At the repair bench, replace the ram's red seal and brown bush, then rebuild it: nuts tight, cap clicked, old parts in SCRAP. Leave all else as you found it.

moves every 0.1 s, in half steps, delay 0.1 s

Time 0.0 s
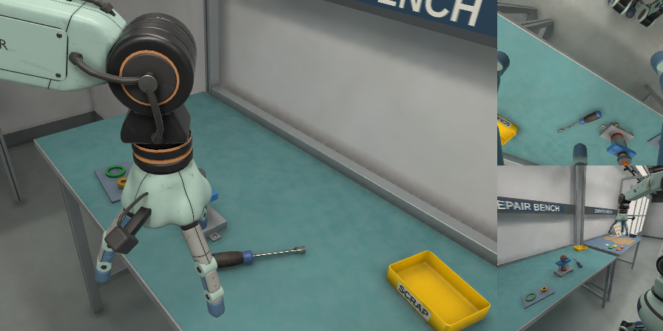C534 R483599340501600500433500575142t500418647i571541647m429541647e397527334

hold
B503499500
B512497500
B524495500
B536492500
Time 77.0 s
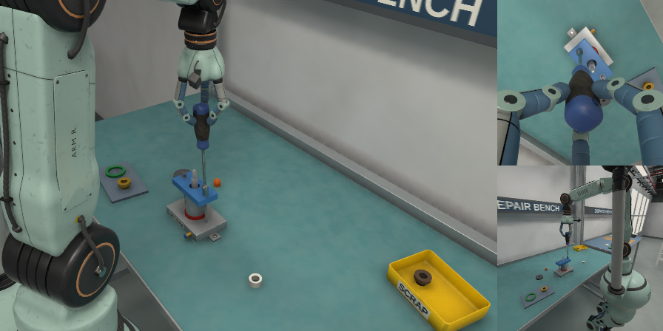C534 R482605449500600501410499544026t500480646i520510646m482511646e449525370

R500500500500388500500
R500500500500388500500
R500500500500388500500
R500500500500388500500
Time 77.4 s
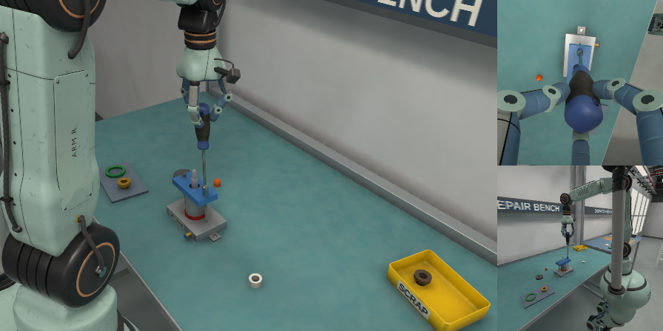C534 R482605449500600501407500464026t500480646i519511646m482511646e449525370

R500500500500420500500
R500500500500468500500
hold
R500500500500500500500
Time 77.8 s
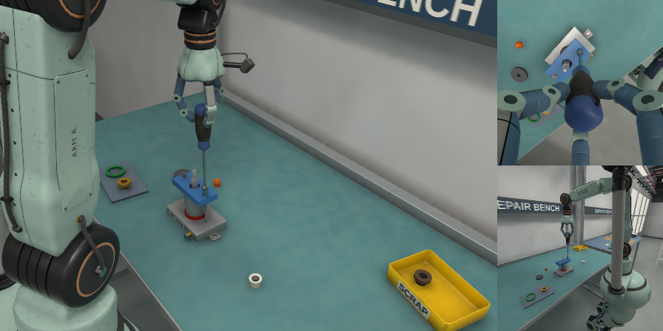C534 R482605449500600500441500419026t500480646i519511646m482511646e449525370

hold
Rt501515493i475489486m521490488
Rt500507497i488495495m510495496
Rt500499500i501500500m499500500
Rt500497500i502501500m498501500
R500500500t500496500i503502500m497502500
Rt500493500i505504500m494503500
hold
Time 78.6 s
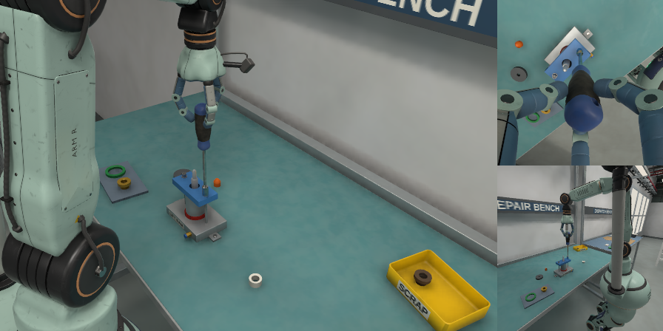C534 R482605449500600500441500419032t500477646i522512647m480512646e449525370

hold
Rt500498501i501501500
hold
R500498500
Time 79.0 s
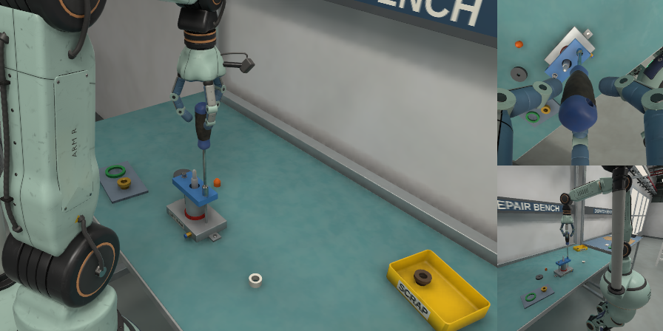C534 R482605449500600500441500419043t500471646i526515647m475515646e449525370

R500498500502532499500
R500500500502578499500
R500500500500604500500
R500500500500612500500
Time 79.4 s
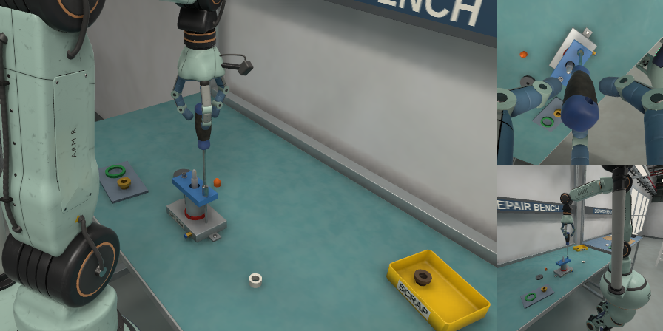C534 R482605449500600501421501438044t500470647i526515647m474515646e449525369

R500500500500612500500
R500500500500612500500
R500500500500610500500
R500500500500612500500
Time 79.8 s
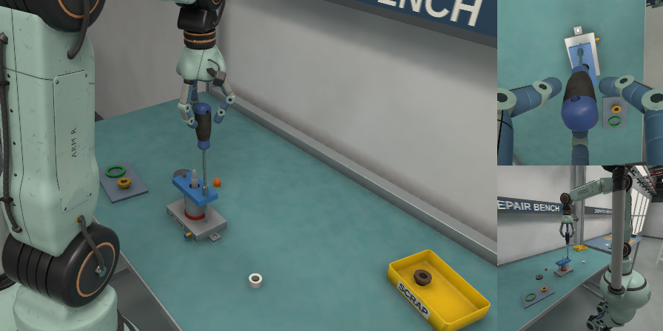C534 R482605449500600501401500516044t500470647i526515647m474515646e449525370

R500500500500610500500
R500500500500612500500
R500500500500612500500
R500500500500612500500
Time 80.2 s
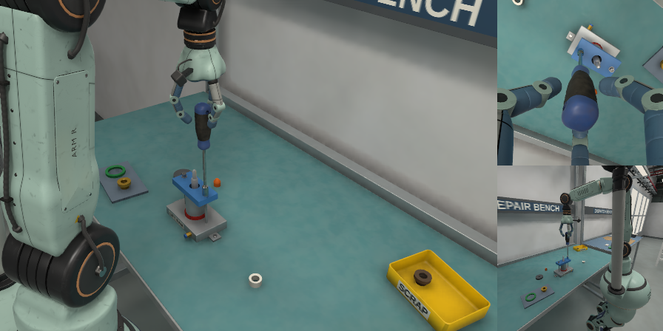C534 R482605449501600501445500584044t500470647i526515647m474515646e449525370

R500500500502612499500
R500500500502612499500
R500500500500612500500
R500500500501610502500
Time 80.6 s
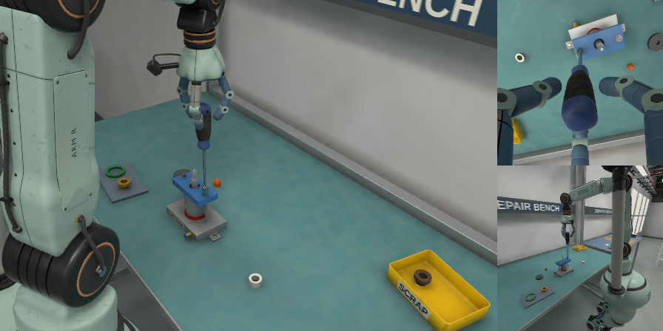C534 R482605449501600501516499599044t500470647i526515647m474515646e449525370

R501500502500612500500
R500500500500612500500
R500500500502612499500
R500500500502610499500
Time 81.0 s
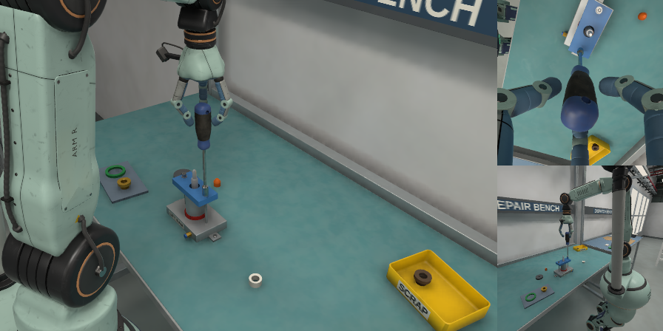C534 R482605449500600500584500555044t500470647i526515647m474515646e449525370

R500500500500610500500
R500500500500610500500
R500500500500610500500
R500500500500610500500
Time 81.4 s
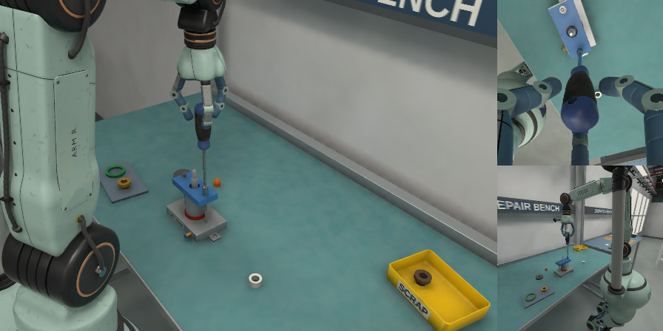C534 R482605449500600501594500466044t500470647i526515647m474515646e449525370

R500500500500578500500
R500500500502534499500
hold
R499500498500500500500
